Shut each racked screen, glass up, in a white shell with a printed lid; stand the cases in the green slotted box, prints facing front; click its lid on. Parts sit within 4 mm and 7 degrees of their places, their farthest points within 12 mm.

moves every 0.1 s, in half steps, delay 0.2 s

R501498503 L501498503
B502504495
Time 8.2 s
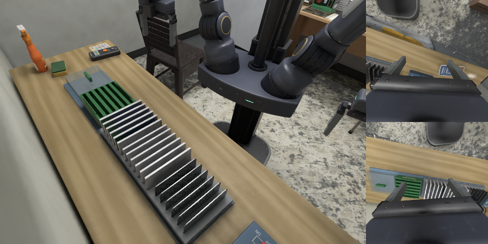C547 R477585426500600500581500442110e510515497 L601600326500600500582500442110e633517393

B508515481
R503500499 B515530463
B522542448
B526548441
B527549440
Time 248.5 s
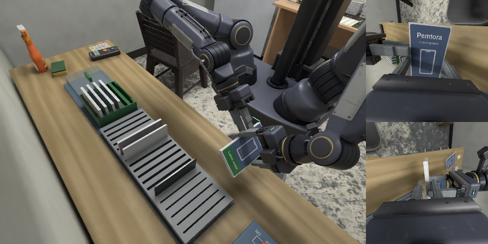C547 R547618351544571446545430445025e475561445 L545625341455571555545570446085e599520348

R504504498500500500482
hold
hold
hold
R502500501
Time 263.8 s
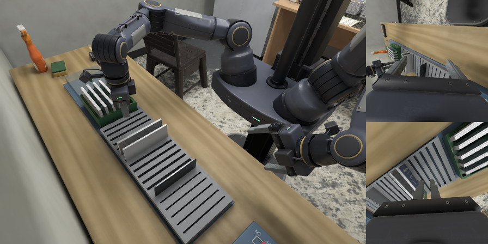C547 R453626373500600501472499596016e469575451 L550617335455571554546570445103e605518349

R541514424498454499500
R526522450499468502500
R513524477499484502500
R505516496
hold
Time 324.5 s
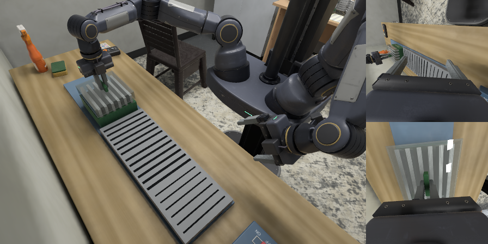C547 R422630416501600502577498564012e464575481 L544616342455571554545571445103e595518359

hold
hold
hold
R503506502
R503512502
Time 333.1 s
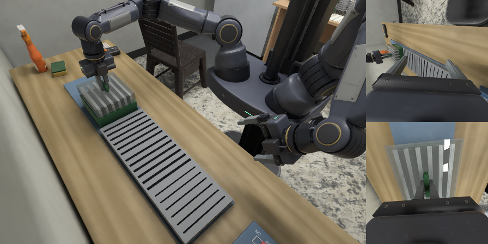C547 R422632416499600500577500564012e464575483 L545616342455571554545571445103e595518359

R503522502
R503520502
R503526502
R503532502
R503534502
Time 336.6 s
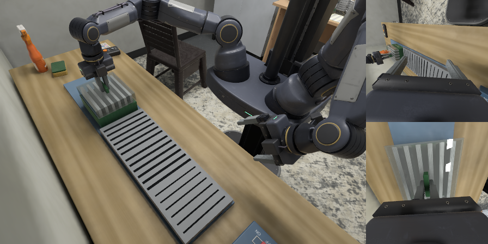C547 R423632415501600502577498564012e464575481 L544616342455571554545571445103e595518359

hold
R503502502
R503502502501500498500
hold
R503504502
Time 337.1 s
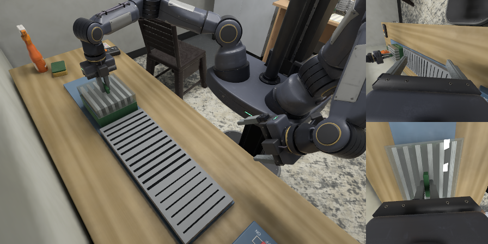C547 R423633415499600500577501564012e464575483 L544616342455571554545571445103e595518359

R503508502
R503514502
R503520502
R505524503e496520502
R505530503
R505534503
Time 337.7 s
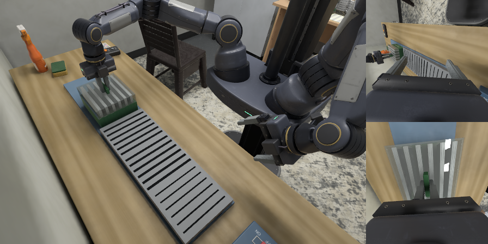C547 R423633415499600500577500564012e464575482 L545616342455571554545571445103e595518359

R505538503
R505540503
hold
hold
R505530503
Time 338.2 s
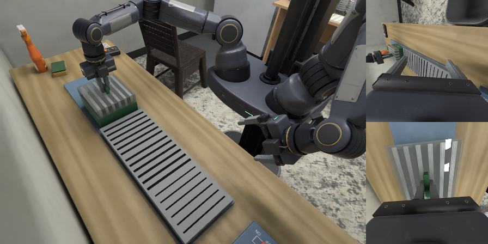C547 R423633415499600500577501564012e464577482 L545617342455571554545571445103e595518359

R505518503
R505508503
R505498503
R505494503
R505492503
hold
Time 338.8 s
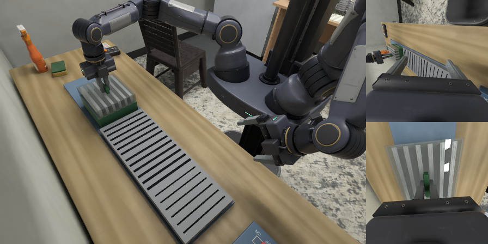C547 R423633415499600500577500564012e464576482 L544617342455571554545571445103e595518359

hold
hold
hold
R503494499
R503498499500500500514
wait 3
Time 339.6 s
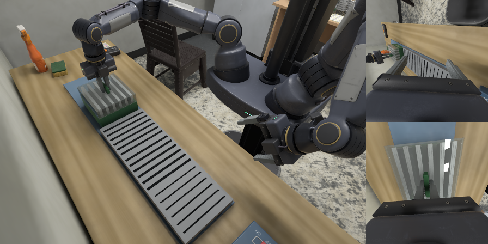C547 R423633415500600501577500564012e464576482 L544616342455571554545571445103e596518359

R502500501
hold
R502500501
R502490501
R503476502
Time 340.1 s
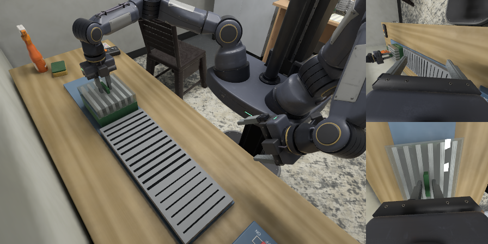C547 R423633415500600501577500564026e464576482 L544616342455571554545571445103e595518359

R503454502e504484498
R509436505e507474499
R524426518e513466517
R539426532
R547438538
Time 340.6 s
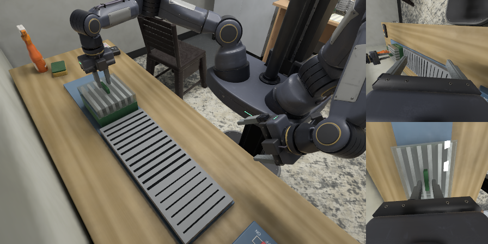C547 R424625416500600501577500564026e465572482 L544616342455571554545571445103e595518359

R548450537
R535468527
R522478517
R511490509
R505496503
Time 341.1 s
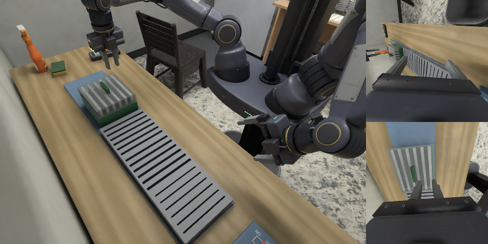C547 R434610424499600501577500564026e471562492 L545616342455571554545571445103e595518359

hold
hold
hold
hold
hold
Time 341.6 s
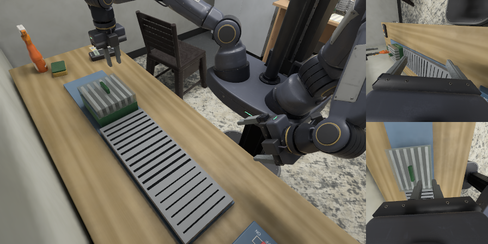C547 R435609425500600501577500564026e472561493 L544617342455571554545571445103e595518359

hold
hold
hold
hold
hold
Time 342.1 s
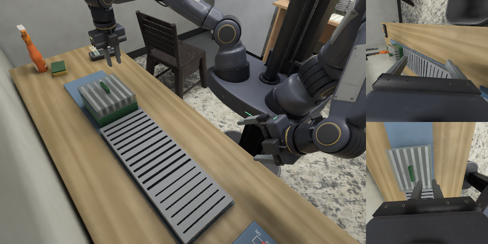C547 R435609425500600501577500564026e472561493 L544616342455571554545571445103e595518359

done
